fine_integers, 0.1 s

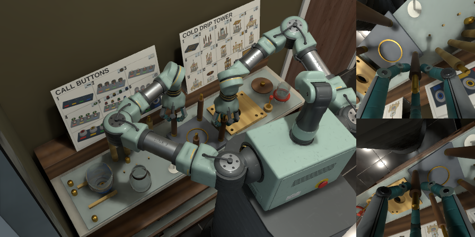R 356 40 169, 0 0 -100, 77 64 0, 24, tips 0 -20 147, 18 10 147, -18 10 147. L 460 209 165, 0 0 -100, -8 100 0, 25, tips 0 20 146, 18 -11 147, -18 -10 147. Base. Camera -392 571 1345, 56 -25 -79, -41 -91 0
35637,4046,16912,13261,28470,29,2450,0,-1952,14725,1799,1033,14696,-1767,1036,14682,46047,20934,16504,1310,-31388,15,2516,0,1977,14650,1819,-1071,14678,-1821,-1018,14681,0,0,0

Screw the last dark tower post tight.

35586,4003,16895,13266,28468,33,630,0,-1252,14325,899,533,14196,-867,536,14182,46077,20844,16564,1453,-31374,31,644,0,1577,14550,1319,-771,14478,-1221,-718,14481,-11,-5,-1
